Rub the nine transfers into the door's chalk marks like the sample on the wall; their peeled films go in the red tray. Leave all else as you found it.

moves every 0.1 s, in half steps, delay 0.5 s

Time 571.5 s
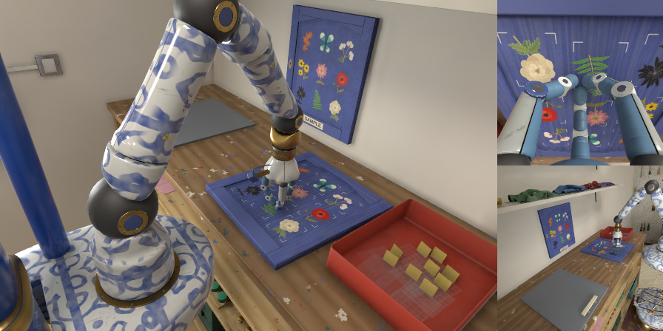C532 R521642426500600500495500600007t500488647i510506647m490506647e483522384

R523504496501530494500
R528506495502538492500
R527506497502538492500
R526504494502538492500
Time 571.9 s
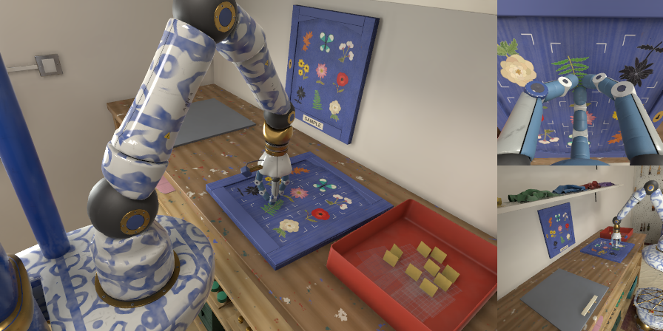C532 R520642428500600500495500600007t500488647i510506647m490506647e483522385

R525504496500536491500
R525504496500536491500
R527506497502538492500
R528506495502538492500
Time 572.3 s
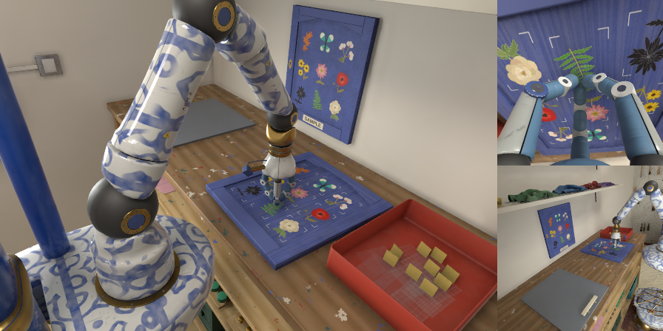C532 R526642427506600500522498598007t500488647i510506647m490506647e483523386

R526506494500536491500
R523506496500534491500
R520508497502530492500
R513512498502518496500
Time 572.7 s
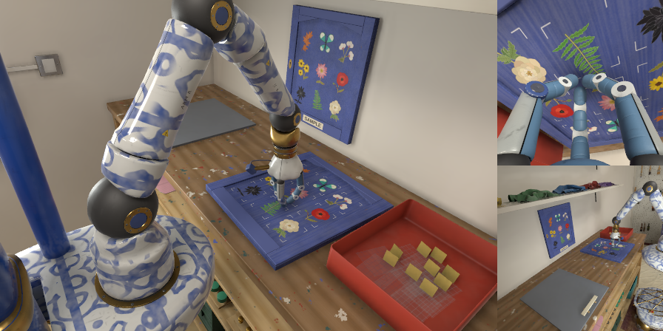C532 R531643426511599499544496590007t500488647i510506647m490506647e482523389

R504514500
R503516499
R500514500
R498512499
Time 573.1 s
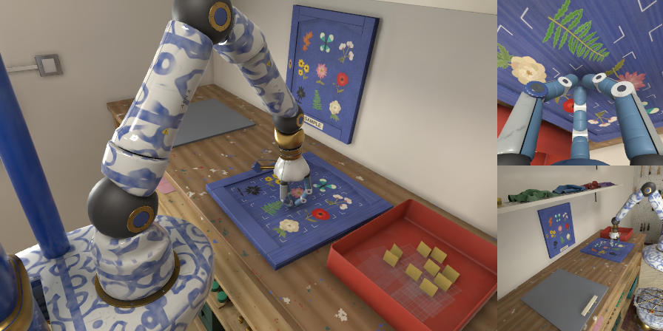C532 R536644425517599497565491575007t500488647i510506647m490506647e481525392

R496512500
R495510502t500498501
R493510501t500497501i501499501
R491510500
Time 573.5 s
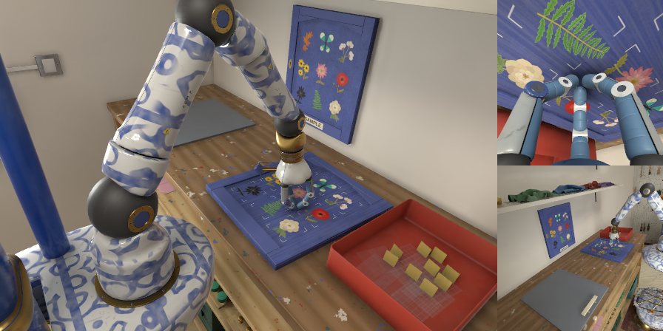C532 R536645425517599497566491574006t500490646i510506646m490506647e482526393

R492510498t500495502
R492508498i504498502
R492508498t500494503
R492508498t500493503i506498502
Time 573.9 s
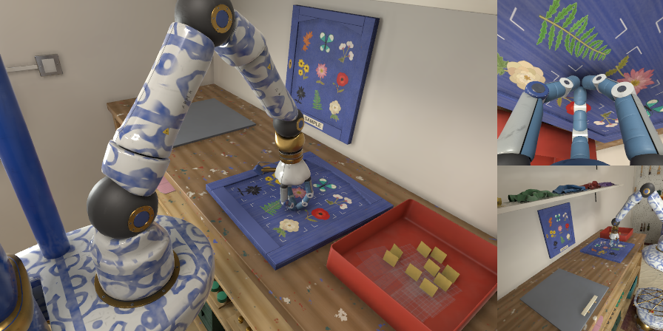C532 R536646425517599497566491575005t500491645i508507646m490506647e482526394

R492508498
R489510499t500492504i507498502
R489510499t500492504i507499502
hold
